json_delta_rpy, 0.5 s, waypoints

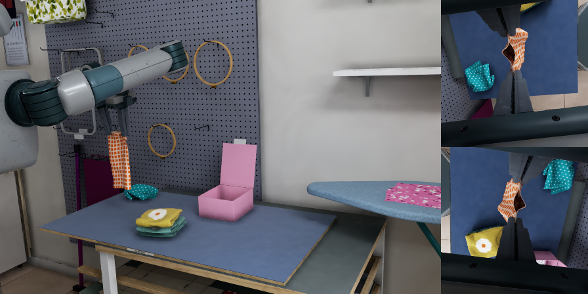R 588 -44 381, 15 11 -98, 99 -2 14, 2. L 588 42 381, 14 -12 -98, -99 -1 -14, 2. Base. Camera -739 -1265 657, 85 49 -20, 49 -87 -4

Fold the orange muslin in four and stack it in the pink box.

{"right": {"position": {"x": -0.5, "y": -4.1, "z": 0.0}, "rotation": {"roll": 0.3, "pitch": 0.0, "yaw": 0.0}, "grip": 0.00}, "left": {"position": {"x": 0.2, "y": -3.6, "z": 0.1}, "rotation": {"roll": 0.3, "pitch": 0.0, "yaw": 0.0}, "grip": 0.00}, "base": {"forward": -2.2, "left": -108.5, "turn_left": -0.2}}
